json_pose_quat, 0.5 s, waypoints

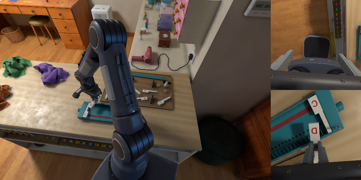R 401 -406 853, 0 0 -100, 99 -13 0, 9. L 375 43 1175, 0 0 -100, 0 -100 0, 110. Base. Head -68 52. Camera 0 -71 1535, 23 -57 -79, -93 -37 0
{"right": {"position": [0.401, -0.406, 0.853], "rotation": [0.000, -0.752, -0.659, 0.000], "gripper": 0.009}, "left": {"position": [0.375, 0.043, 1.175], "rotation": [0.001, -1.000, 0.000, 0.001], "gripper": 0.110}, "base": [0.000, 0.000, 0.000], "head": [-1.190, 0.903]}

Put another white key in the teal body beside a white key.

{"right": {"position": [0.406, -0.353, 0.839], "rotation": [0.002, -0.604, -0.797, -0.003], "gripper": 0.000}, "left": {"rotation": [0.000, -1.000, 0.000, 0.000]}, "base": [0.000, 0.000, 0.001]}
